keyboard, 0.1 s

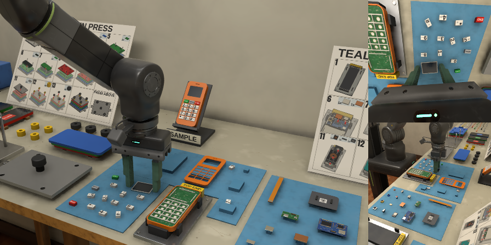R -82 441 690, 0 100 0, -95 0 31, 50. Camera 454, 0 40 92, 100 -1 0

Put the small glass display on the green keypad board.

> x11
